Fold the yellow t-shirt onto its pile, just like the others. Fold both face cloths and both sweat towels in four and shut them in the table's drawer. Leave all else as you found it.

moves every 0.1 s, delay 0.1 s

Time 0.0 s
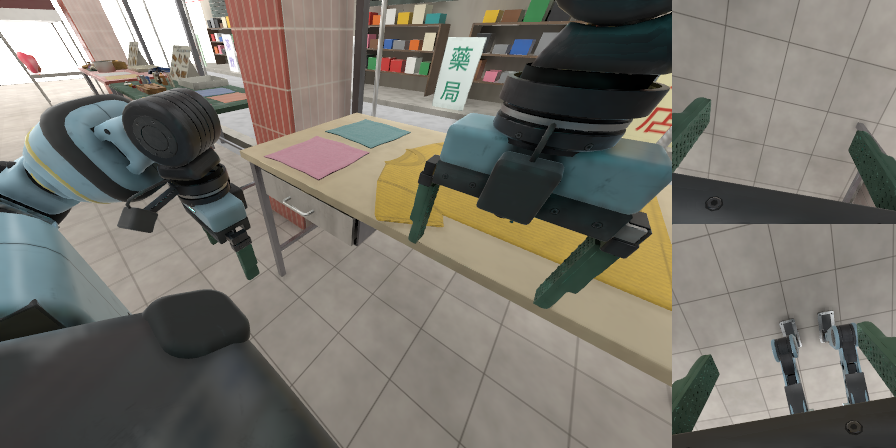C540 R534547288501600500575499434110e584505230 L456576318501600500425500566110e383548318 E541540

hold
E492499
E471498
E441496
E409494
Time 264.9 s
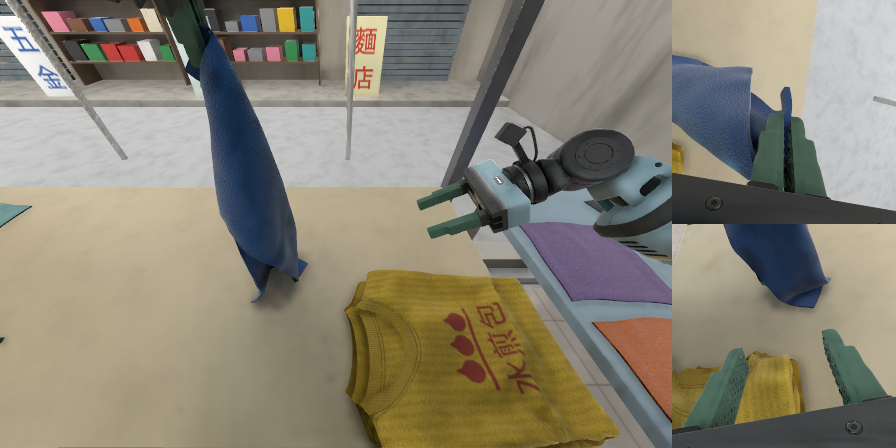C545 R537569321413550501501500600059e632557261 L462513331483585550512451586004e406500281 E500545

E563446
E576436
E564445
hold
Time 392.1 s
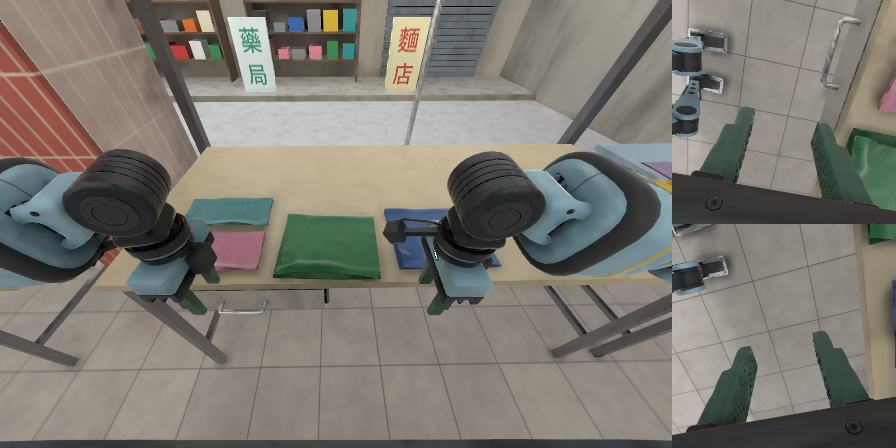C545 R540592297500600500501500600046e614553282 L445592299500600500501500600046e374553272 E500545

L499510502502500500490
L498522504504500500500
L496533506505500500500
L495540508507500500500
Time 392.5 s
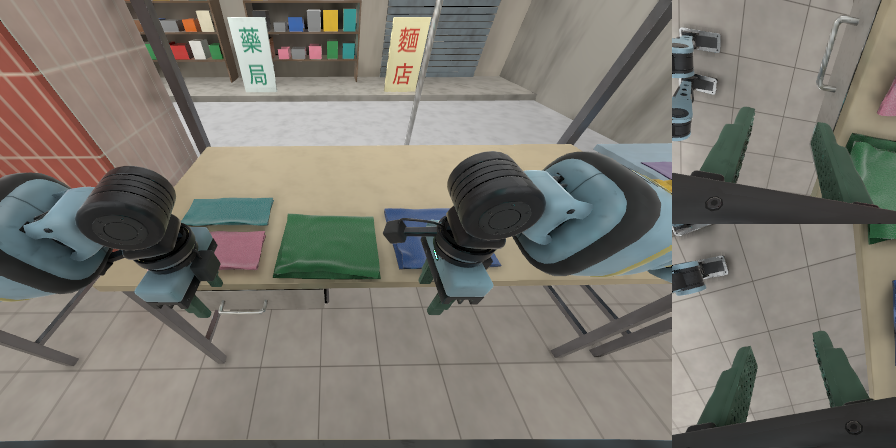C545 R540592297500600500501500600046e614553282 L444598300500600503501497600046e373555271 E500545

L495542508508499500500
L496539508508499500500
L496535507510500500500
L496532506512500500500
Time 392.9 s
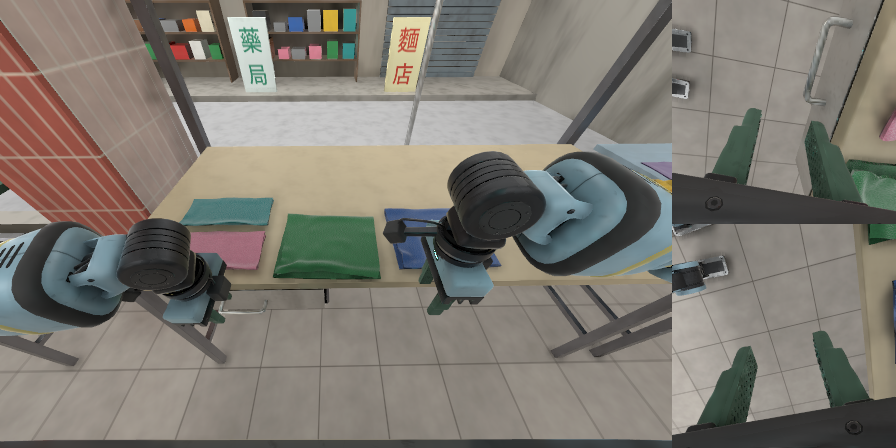C545 R540592297500600500501500600046e614553282 L442618304500599517500483599036e371564265 E500545

L496529506514500500500
L496527507515500500500
L496526507516499500500e495510487
L497523506516499500500
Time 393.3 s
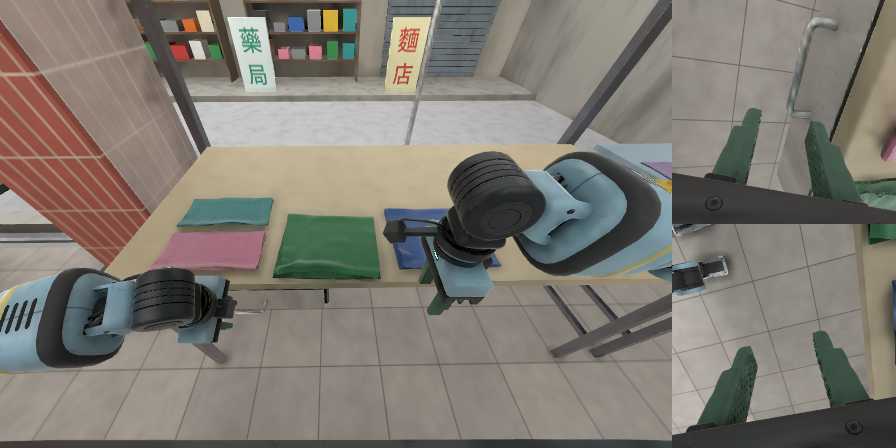C545 R540592297500600500501500600046e614553282 L440630307500593538500462593036e369570259 E500545

L498521506516500500500
L497520506516500500500
L496517506517500500500
L497515505517500500500
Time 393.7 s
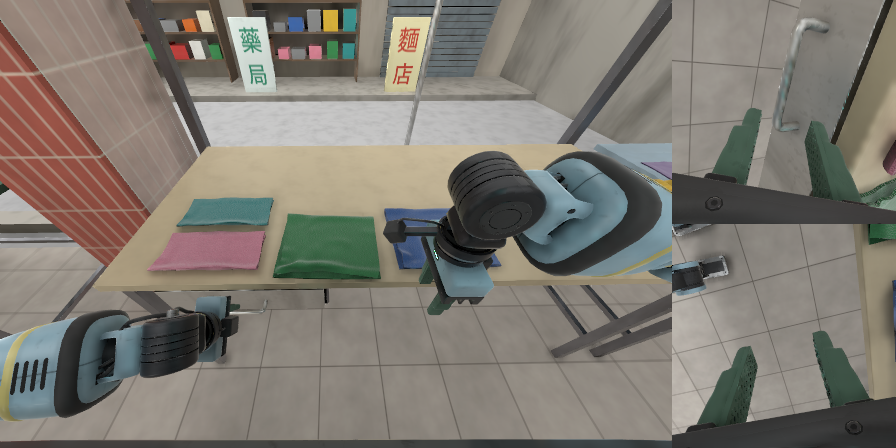C545 R540592297500600500501500600046e614553282 L439639309500581559500441581036e368575254 E500545

L498513504516500500500
L498512504516500500500
L497511504516500500500
L497510504517500500500
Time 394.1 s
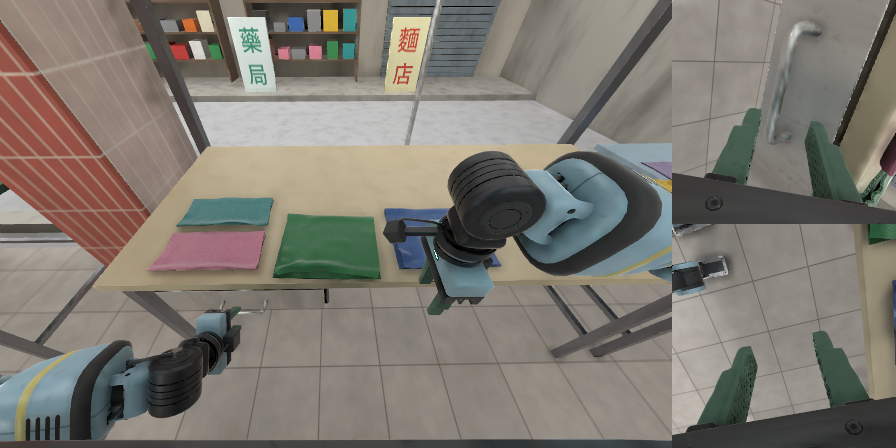C545 R540592297500600500501500600046e614553282 L438644311500565576500424565036e368582248 E500545

L498508503517500500500
L498507503516499500500
L498506503516499500500e507513496
L498505502516500500500
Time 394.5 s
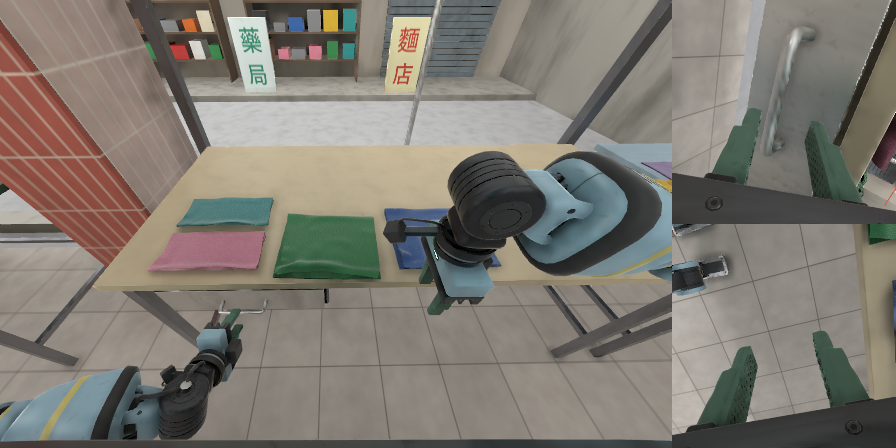C545 R540592297500600501501499600046e614553282 L437648312500544590500410544036e371588245 E500545

L499503502513500500500
L499502500509500501500
hold
L500500500501500500500
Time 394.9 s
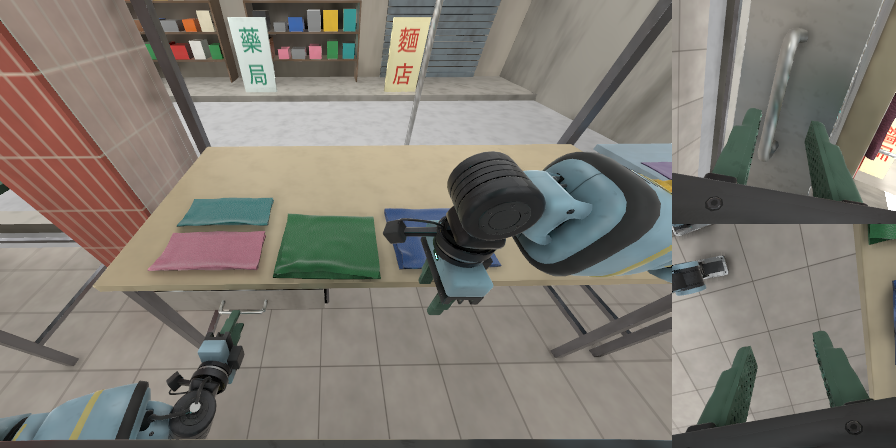C545 R540592297500600500501500600046e614553282 L437649312500531595500405531036e373592244 E500545

hold
hold
L499503503
L499506506
L500509510
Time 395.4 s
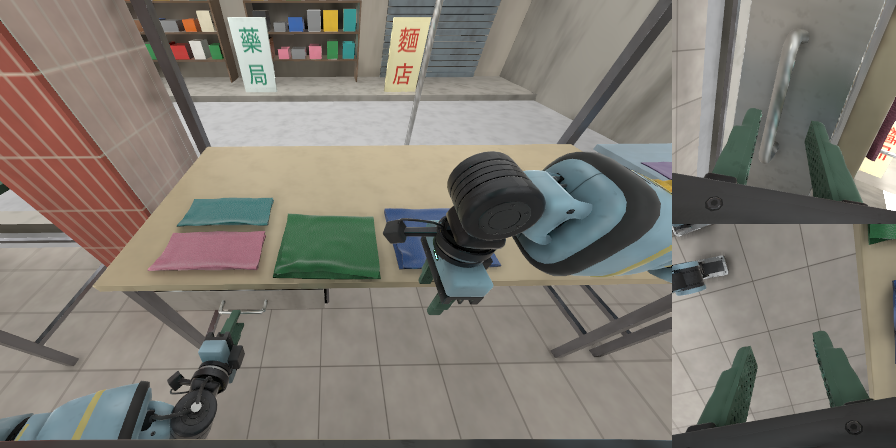C545 R540592297500600500501500600046e614553282 L437650314500531595500405531036e373592244 E500545

L501510513
L500509515
L499507516
L500505514
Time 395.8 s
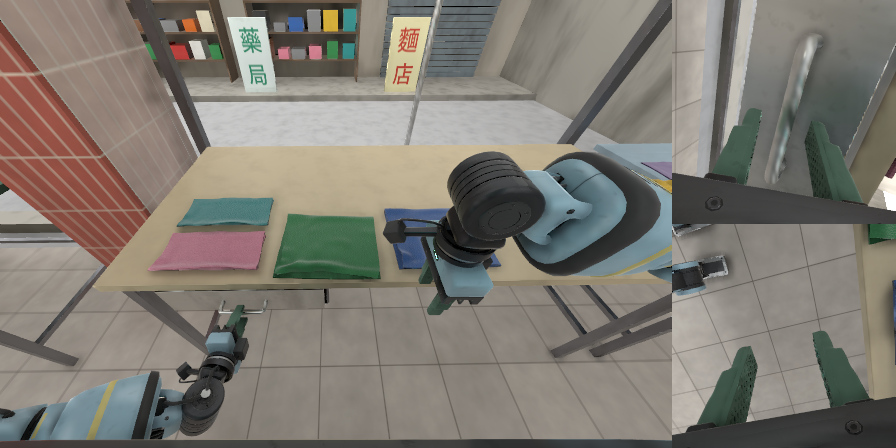C545 R540592297500600500501500600046e614553282 L437653319500531595500405531036e375594246 E500545

L500502511
hold
L500500501
hold
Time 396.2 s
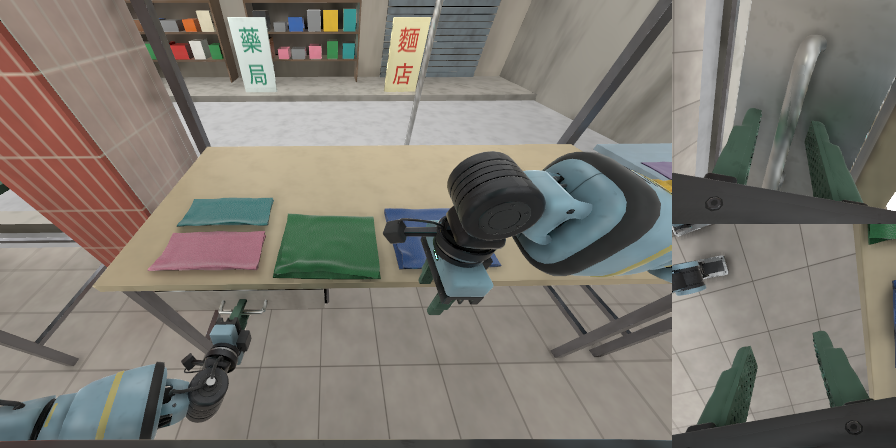C545 R540592297500600500501500600046e614553282 L437654323500531595500405531036e377594248 E500545

hold
L500500500500500500464
hold
hold
hold
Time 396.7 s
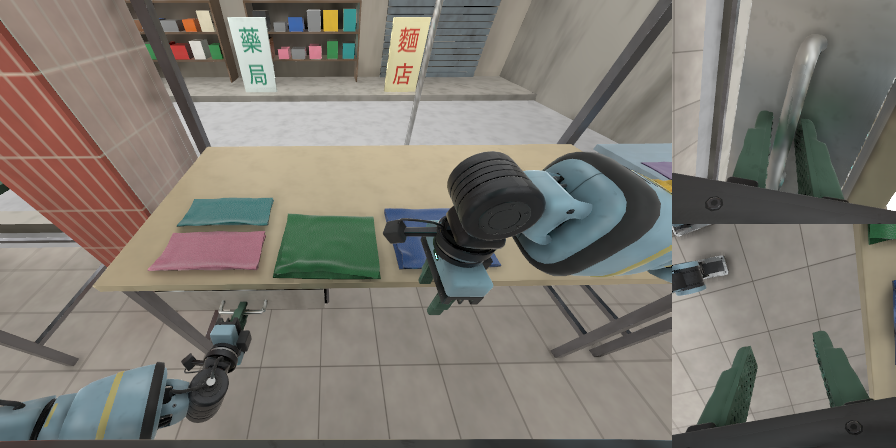C545 R540592297500600500501500600046e614553282 L437654323500531595500405531013e377594248 E500545

L500500500
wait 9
L500500499
L500500497
L500500494
L500500493
